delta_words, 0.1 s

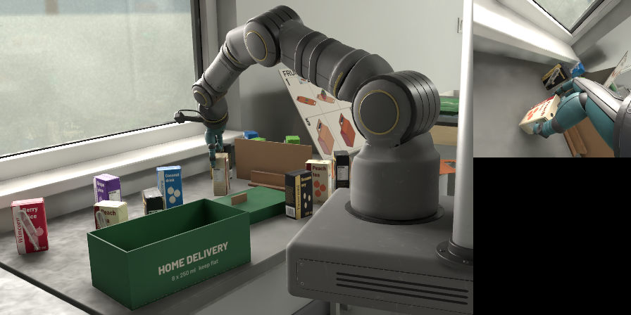R -67 320 1368, -1 100 0, 12 0 99, 41, tips 12 3 105, 13 75 105, 5 37 62. Base. Camera 408, -1 23 97, 100 4 0

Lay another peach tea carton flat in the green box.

R down 2 close 7t500505500i500494500m500500500
